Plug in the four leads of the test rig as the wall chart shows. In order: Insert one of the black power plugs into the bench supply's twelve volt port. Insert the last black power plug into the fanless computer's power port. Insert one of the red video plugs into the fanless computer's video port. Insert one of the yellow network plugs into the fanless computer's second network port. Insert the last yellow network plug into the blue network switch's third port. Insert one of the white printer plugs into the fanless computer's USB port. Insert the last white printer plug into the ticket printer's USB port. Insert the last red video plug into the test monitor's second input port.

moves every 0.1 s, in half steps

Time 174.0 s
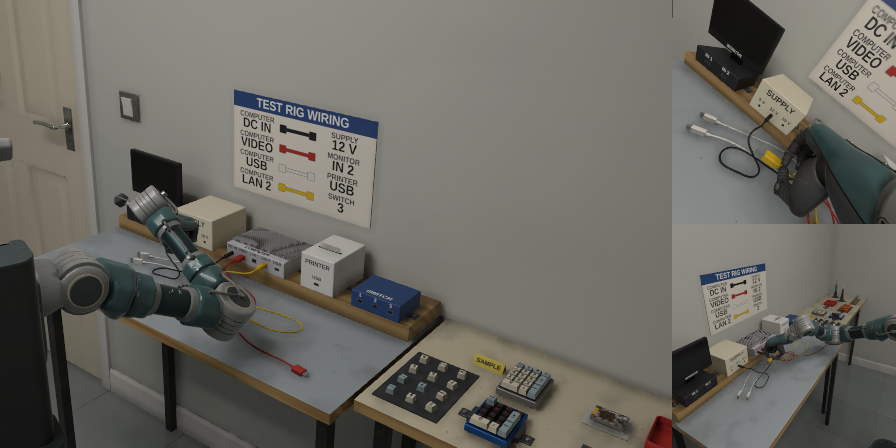C523 R410701669500599517543485589000t518538607i519552609m507545563r490543556l478542551e452694585

hold
hold
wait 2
B498499500
B492497500
B481494500
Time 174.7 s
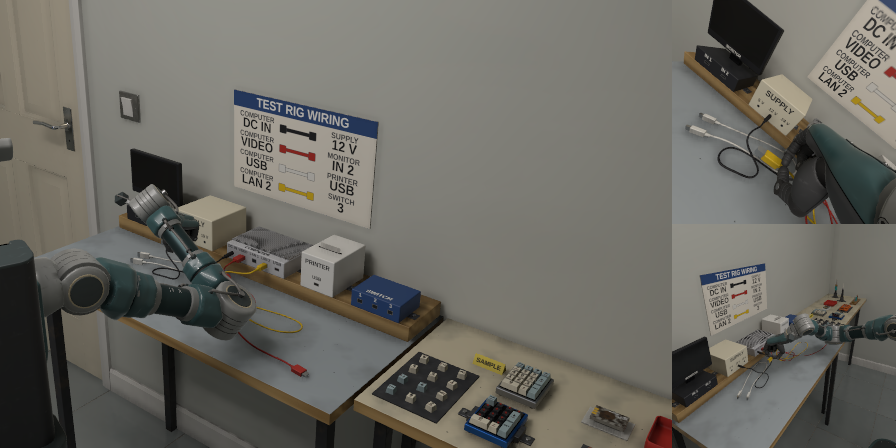C523 R411700668500599517542485589000t518538607i519552609m507545563r490543556l478542551e453694585

B470490500
B459486500
B450483500
B444482501
B440480501
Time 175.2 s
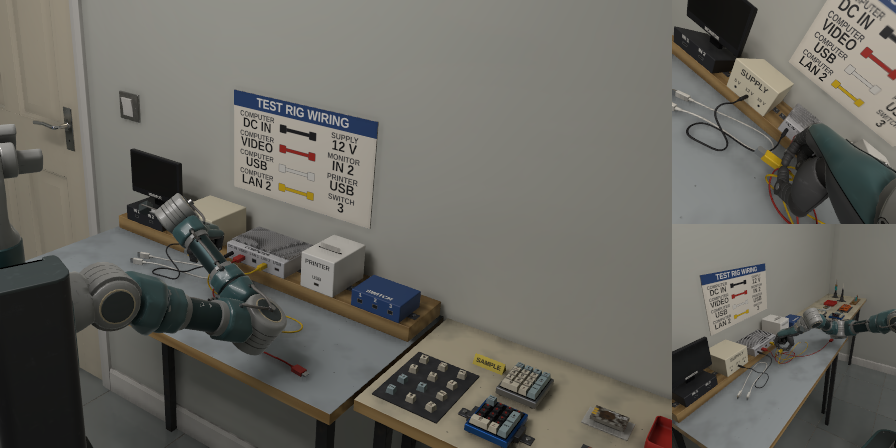C523 R430700654500599517542485589000t518538607i519552609m507545563r490543556l478542551e472694571

B437479501
B437479500
B439480500
B442481500
B447482501
